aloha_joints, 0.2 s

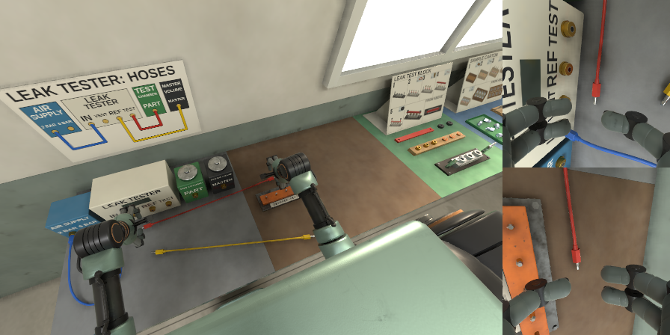R joints -2 8 111 4 -77 3, 523 -285 106, 53 -6 -85, 85 2 53, 28, tips 0 -23 129, 12 22 131, -12 22 131. L joints -5 0 116 0 -79 3, 498 238 107, 52 0 -86, -86 -5 -52, 28, tips 0 23 129, 12 -22 130, -12 -22 131. Torso joints 800. Base. Camera 122 -27 754, 57 -22 -79, -36 -93 0
[-0.096, 0.001, 2.018, 0.000, -1.378, 0.051, 0.22, 0.000, 0.023, 0.129, 0.012, -0.022, 0.130, -0.012, -0.022, 0.131, -0.030, 0.144, 1.933, 0.066, -1.346, 0.045, 0.22, 0.000, -0.023, 0.129, 0.012, 0.022, 0.131, -0.012, 0.022, 0.131, 0.800, 0.000, 0.000, 0.000]

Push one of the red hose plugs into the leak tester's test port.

[-0.052, 0.007, 1.964, 0.007, -1.436, 0.053, 0.40, 0.000, 0.036, 0.133, 0.012, -0.038, 0.137, -0.012, -0.037, 0.138, -0.029, 0.144, 1.931, 0.066, -1.346, 0.045, 0.22, 0.000, -0.023, 0.129, 0.012, 0.022, 0.130, -0.012, 0.022, 0.131, 0.800, 0.000, 0.000, 0.000]
